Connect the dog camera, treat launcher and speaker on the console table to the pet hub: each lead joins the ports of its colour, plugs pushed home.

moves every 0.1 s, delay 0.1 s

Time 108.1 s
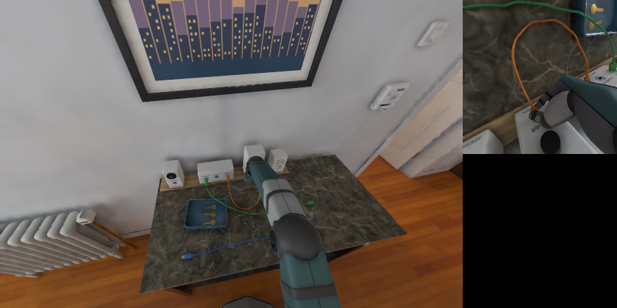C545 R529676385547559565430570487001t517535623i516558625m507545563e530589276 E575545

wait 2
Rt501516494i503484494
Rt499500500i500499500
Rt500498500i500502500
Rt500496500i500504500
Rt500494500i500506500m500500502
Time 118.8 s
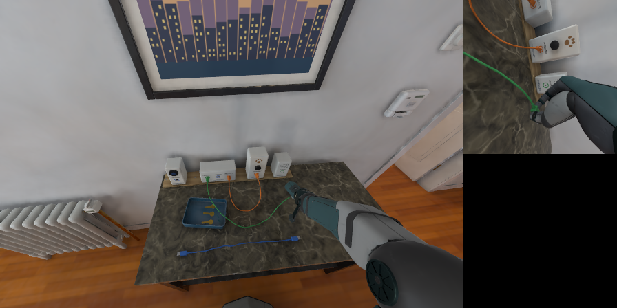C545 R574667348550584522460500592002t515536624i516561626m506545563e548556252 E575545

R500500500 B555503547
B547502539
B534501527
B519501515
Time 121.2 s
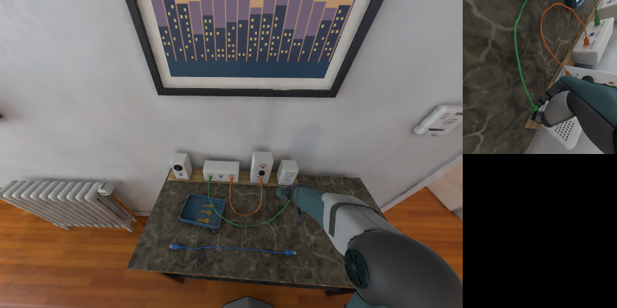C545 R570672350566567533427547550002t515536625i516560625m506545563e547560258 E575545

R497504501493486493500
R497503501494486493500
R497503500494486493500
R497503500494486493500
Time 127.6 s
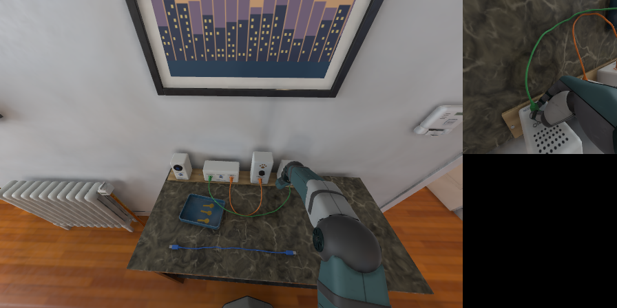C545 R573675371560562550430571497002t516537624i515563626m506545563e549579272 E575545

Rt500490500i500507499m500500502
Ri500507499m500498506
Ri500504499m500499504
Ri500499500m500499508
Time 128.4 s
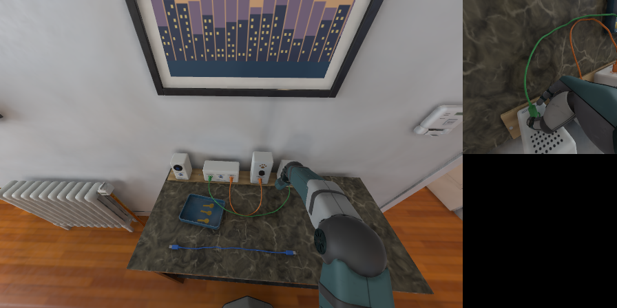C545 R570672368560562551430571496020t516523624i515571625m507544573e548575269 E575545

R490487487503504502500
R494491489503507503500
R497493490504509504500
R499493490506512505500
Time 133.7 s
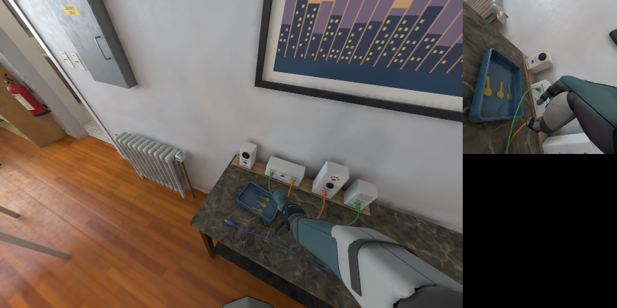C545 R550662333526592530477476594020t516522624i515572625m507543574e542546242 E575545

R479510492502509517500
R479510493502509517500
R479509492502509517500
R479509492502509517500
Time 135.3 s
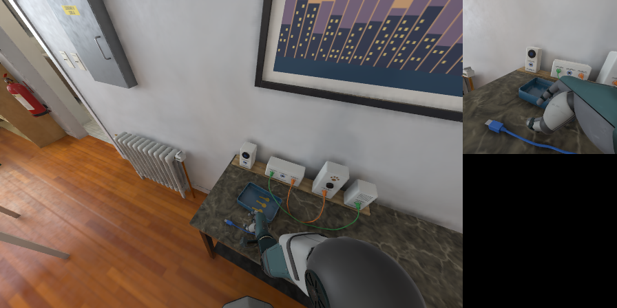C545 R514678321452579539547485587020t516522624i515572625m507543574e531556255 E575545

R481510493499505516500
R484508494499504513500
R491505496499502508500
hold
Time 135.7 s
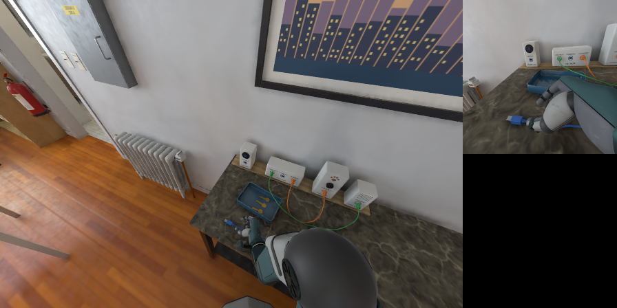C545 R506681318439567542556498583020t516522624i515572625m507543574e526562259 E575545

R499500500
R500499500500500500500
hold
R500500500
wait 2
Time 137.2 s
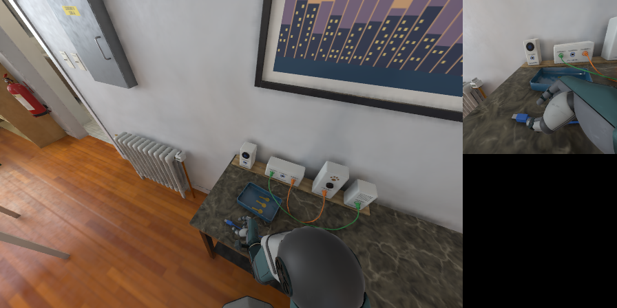C545 R502683319437566541555500584020t516522624i515572625m507543574e525563260 E575545

R483514508500496499500
R491514505
R497512502
R500507500
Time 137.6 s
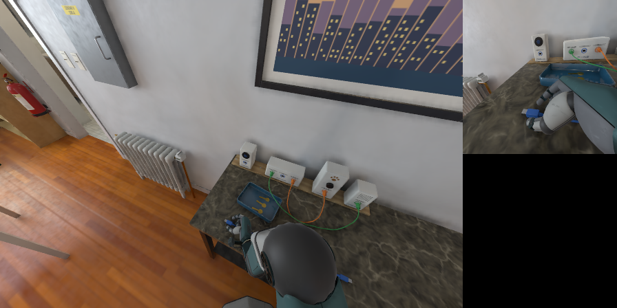C545 R497688322436567538551499586020t516522624i515572625m507543574e521568263 E575545

hold
Rt499500500
Rt499504500i500496500
hold
Rt499504500
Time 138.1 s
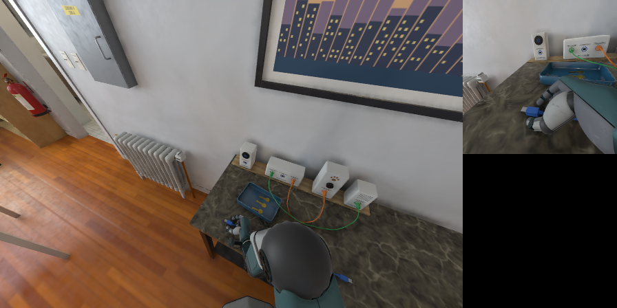C545 R497689322436567538551499586019t516523624i515571625m507543574e521569265 E575545

Rt499504500i500496500
Rt499504500
Rt499504500i500496500
Rt499504500i500496500
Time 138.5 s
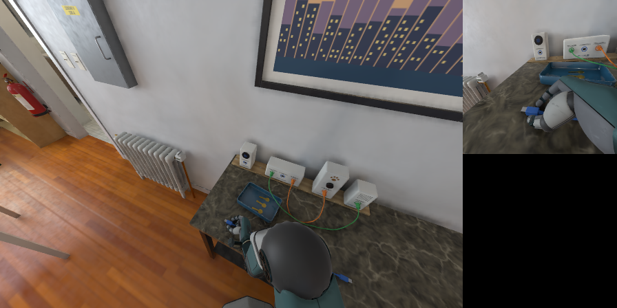C545 R497689322436567538551499586011t516528624i515566625m507543574e521569265 E575545

Rt499504500i500496500
Rt499504500i500496500
Rt498504500i500496500
Rt498505500i500496500
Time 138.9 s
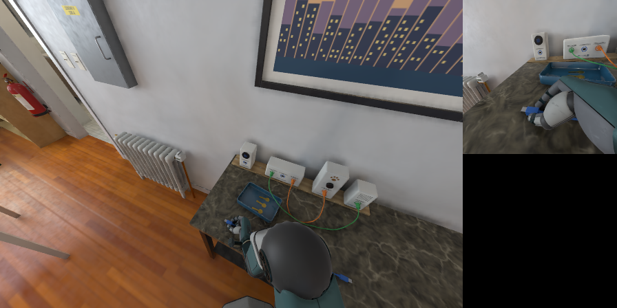C545 R497689322436567538551499586005t517532625i516561625m507543574e521569265 E575545

Rt499501500i500499500
R500501500t499508497i501493497m500500498
Rt500514495i502487495m500500497
Rt500518493i503483493m500500497
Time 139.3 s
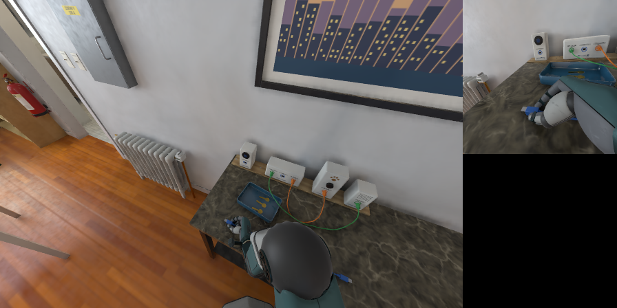C545 R497689322436567538551499586003t517534625i516559625m507544573e521569265 E575545

Rt500515495i502487496m500500497
Rt499509497i501492497m500500497
Rt499507498i501493498m500500497
Rm500500497
Rm500500497
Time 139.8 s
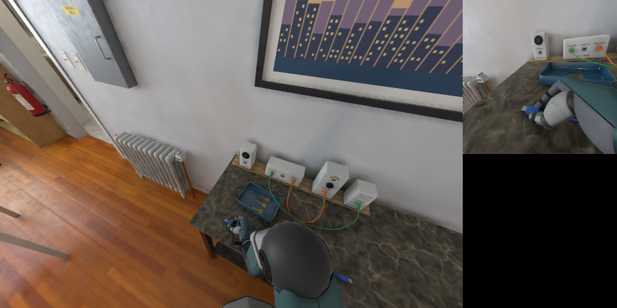C545 R497689322436567538551499586002t517534624i516560625m507544568e521569265 E575545

Rt499509497i501491497m500500497
Rt499507498i501493498m500500497
Rt499509497i501491497m500500497
R500494500t500512496i502488496
R500484500t500514495i502487495m500501498
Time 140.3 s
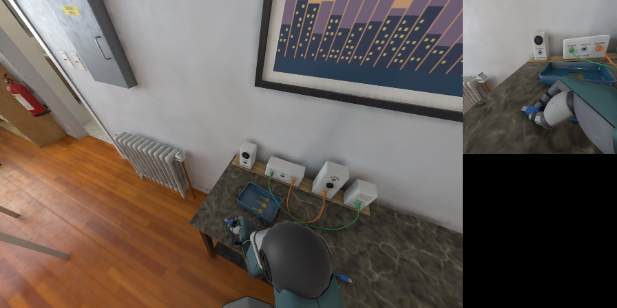C545 R497689322436567538551499586002t516534624i516560625m507544564e521570265 E575545

R500475502t500512496i502488496
R499472506t500507498i501493498
R497476516
R495482527
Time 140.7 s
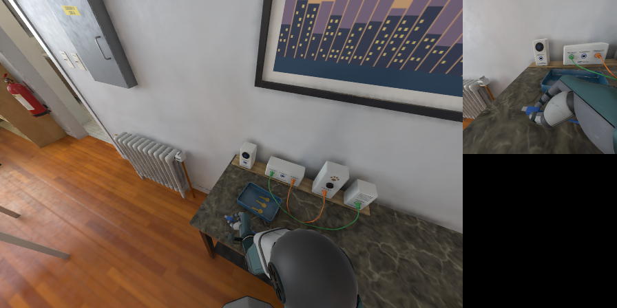C545 R496679324436567538551499586003t516534624i516560625m507545563e522562259 E575545

R494487535499501500500
R493489540
R493489542t501509497i502491497
R494489543t501511497i502489497
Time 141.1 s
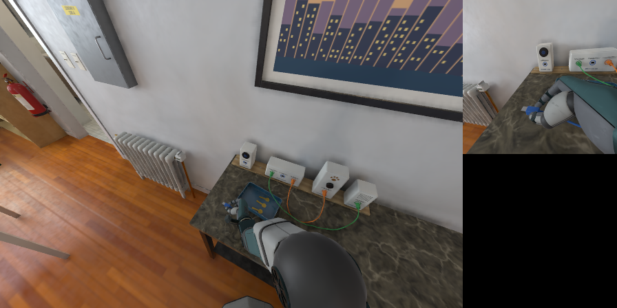C545 R493674341436567538552500586003t516534624i516560625m507545563e523561258 E575545

R494489543t501513496i502487496
R494489543t501514495i502486495
R494490540t501516495i502484494
R496491536500501500500t502517494i503483493
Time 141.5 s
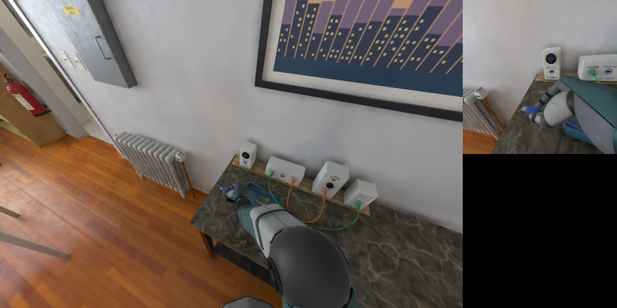C545 R490670357437567538552500585002t516535624i516559625m507545563e522564261 E575545

R498493526
R500496512
R501499503501500500500t501514495i502486495
Rt500509497i501492497
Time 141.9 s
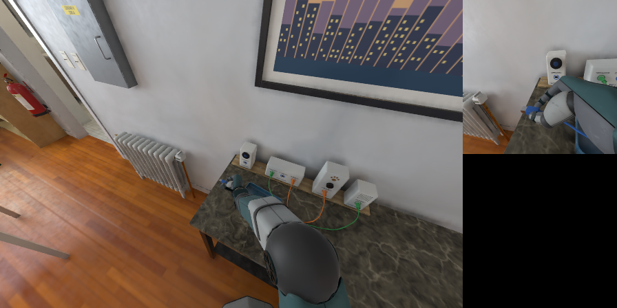C545 R489668366437567538552501585002t517535624i516559625m507545563e522568264 E575545

Rt500507498i501494498
R500500499
Ri501493498
hold
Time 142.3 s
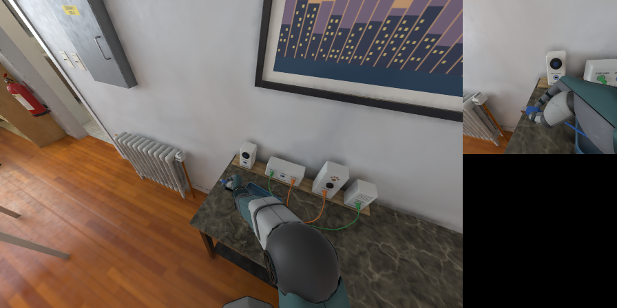C545 R489668366437567539552500585003t517534624i516560625m507545563e522568264 E575545

R500500499
hold
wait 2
B499500499
B496500497
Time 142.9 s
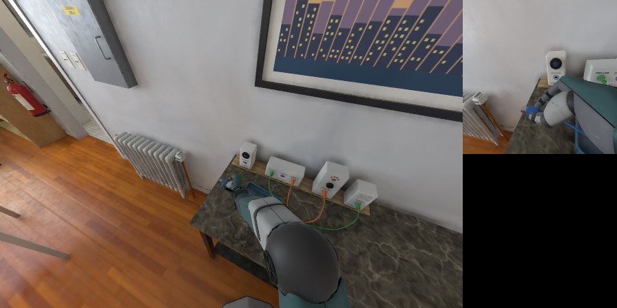C545 R489668365437567539552500585003t517534624i516560625m507545563e522568264 E575545

B491500493
B486500488
B481500484
B477500480
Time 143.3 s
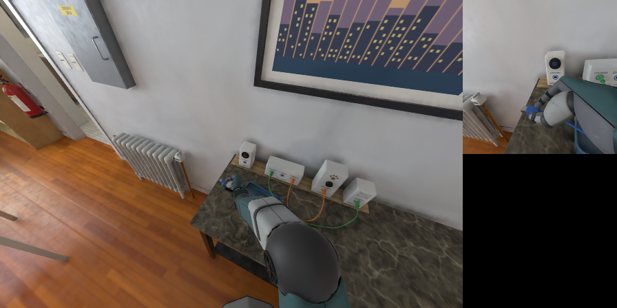C545 R489668365437567539552500585003t517534624i516560625m507545563e521568263 E575545

B472501477
B468501473
R501500500 B463501470
B459501466
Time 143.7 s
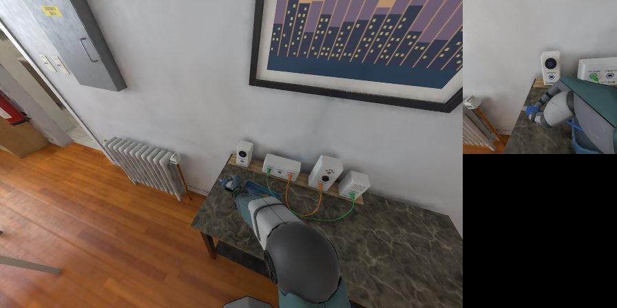C545 R489668365437567539552500585003t517534624i516560625m507545563e522568264 E575545

B455502462
B451502459
B447502457
B443502454
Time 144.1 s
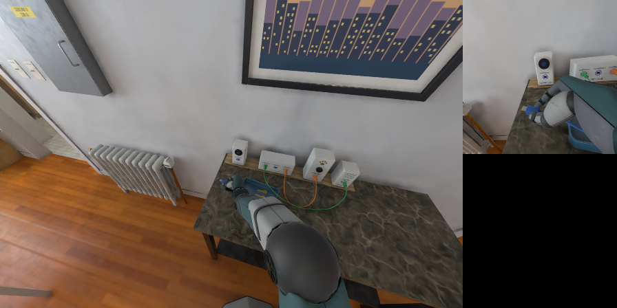C545 R489668365437567539552500585003t517534624i516560625m507545563e522568264 E575545

B440503449
R501500500 B437503446
B435503445
B432504444
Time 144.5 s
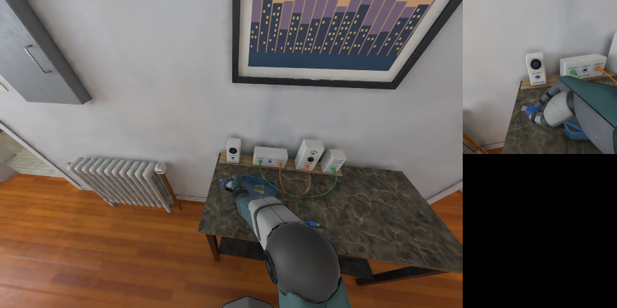C545 R489668365437567539552500585003t517534624i516560625m507545563e520568263 E575545

B430504441
B428504440
B426504439
B424505437
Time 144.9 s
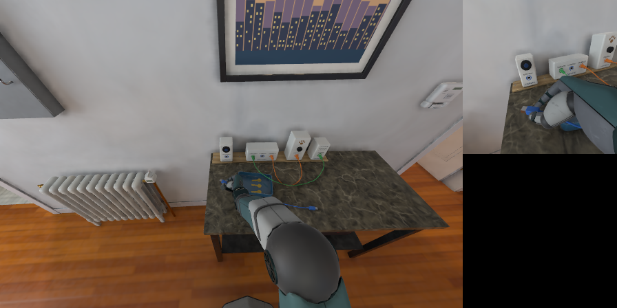C545 R489668366437567539552500585003t517534624i516560625m507545563e522568264 E575545

B423505436
B422505436
B422505436
B421505435
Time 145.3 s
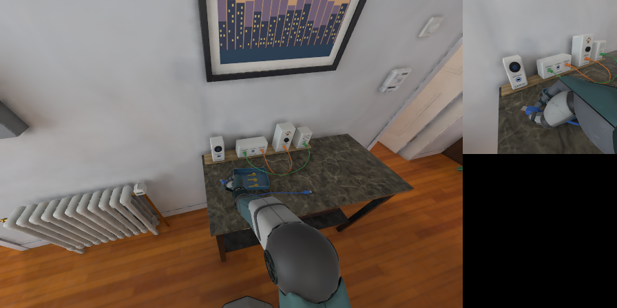C545 R489668366437567539552500585003t517534624i516560625m507545563e522568264 E575545

R501500500 B422505435
Rt502507498 B422505435
B422505435
B423505436
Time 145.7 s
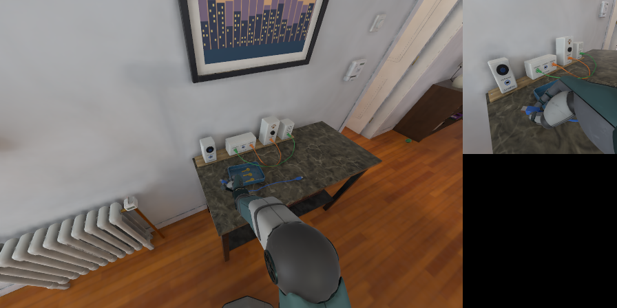C545 R490668366437567539552500585003t517534624i516560625m507545563e522568264 E575545

B425505438
B426505439
B427505441
B430504443
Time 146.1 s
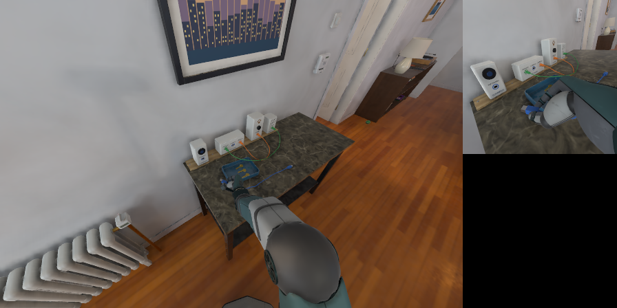C545 R489668365437567539552500585003t518534624i516560625m507545563e522568264 E575545

B432504445
B435504447
R500499500t500507498 B438504449
B441503453
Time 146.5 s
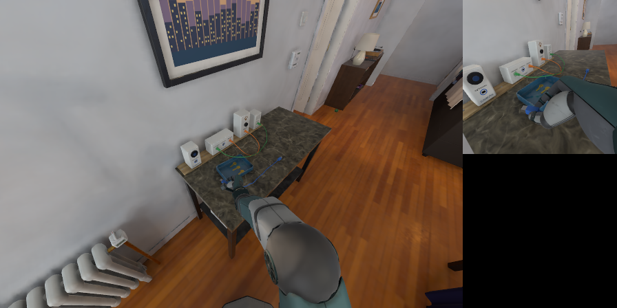C545 R490668366437567539552500585003t518534624i516560625m507545563e521568263 E575545

B444503456
B447503459
B451502462
R500500500 B455502467
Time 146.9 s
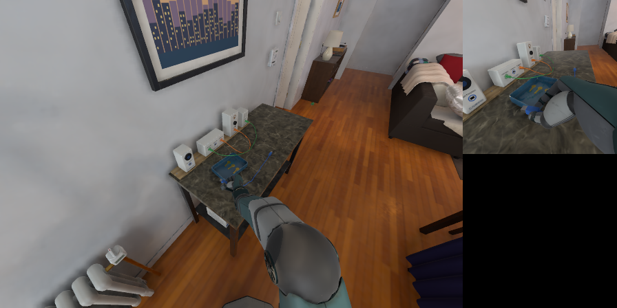C545 R489668365437567539552500585003t518534624i516560625m507545563e522568264 E575545

Rt500508498i501491498 B460502470
B464501473
Rt500507498i501492497 B468501478
B472501481
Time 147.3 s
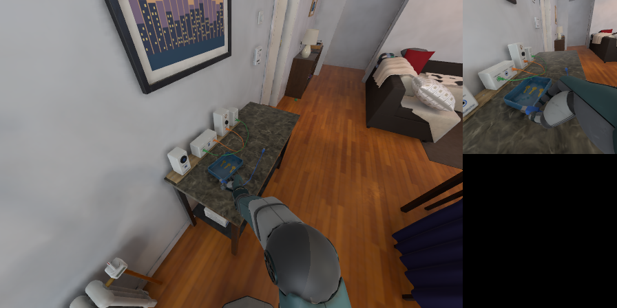C545 R489668365437567539552500585003t517534624i516560626m507545563e522568264 E575545

B477501484
R500500500t500507498i501493498 B482500489
B486500492
B491500494
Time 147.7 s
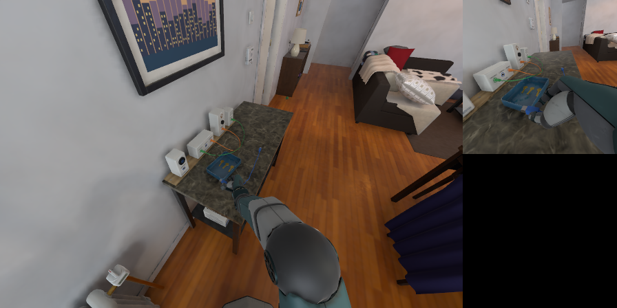C545 R489668365437567539552500585003t517534624i516559625m507545563e522568264 E575545

B495500496
B493500498
B482500500
B466500503
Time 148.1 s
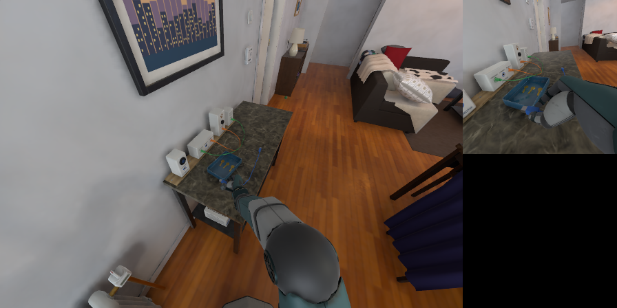C545 R489668365437567539552500585003t517534624i516559625m507545563e522568263 E575545

Rt500508498i501492498 B453500508
Rt500510497i502490497 B444499510
Rt500507498i501493498 B441499511
B443499509
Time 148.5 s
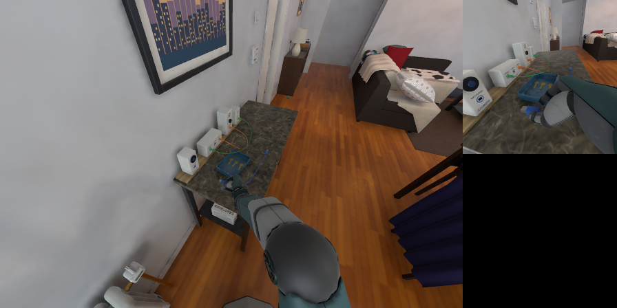C545 R489668365437567539552500585003t517534624i516559625m507545563e522568264 E575545

B449499507
B460499506
B475499504
R501500500
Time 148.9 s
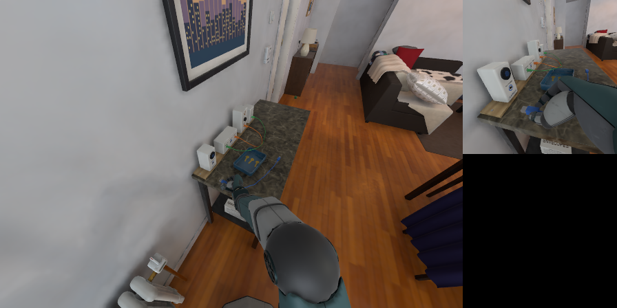C545 R489668366437567539552500585003t517534624i516560625m507545563e523568264 E575545

Ri501492497
Rt500508498i501491497
Rt500507498i501493498
hold
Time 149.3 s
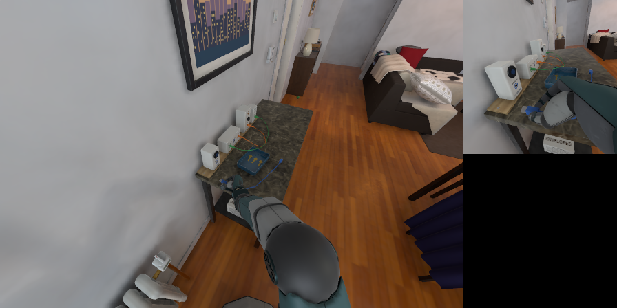C545 R489668365437567539552500585003t517534624i516559625m507545563e522568264 E575545

hold
hold
hold
R512500500500502500500
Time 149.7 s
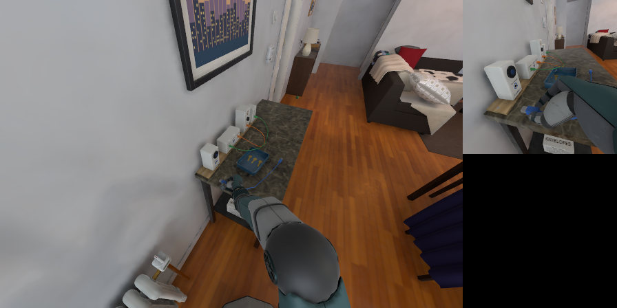C545 R489668365437567539552500585003t517534624i516560625m507545563e522568264 E575545

R526500500500504500500
R536499501500506500500
R540499501500507500500
R542499501500507500500
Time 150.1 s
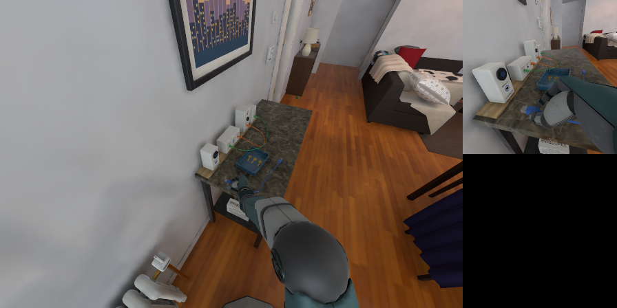C545 R498668366439567542556500583003t517534624i516560625m507545563e525567264 E575545

R543500501500507500500
R543500501500507500500
R543500502500507500500
R543500502500507500500
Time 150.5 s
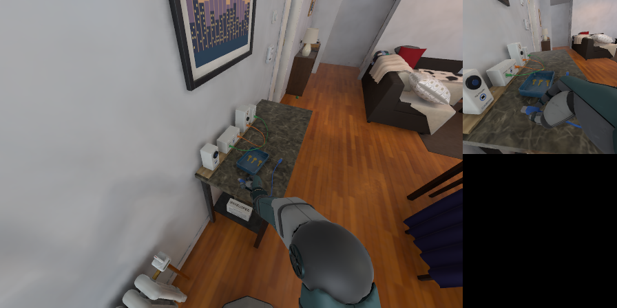C545 R515668367443567548565500576003t517534624i516560625m507545563e532566264 E575545

R542500501500507500500
R539500501500506500500
R533499501500505500500
R520500500500503500500
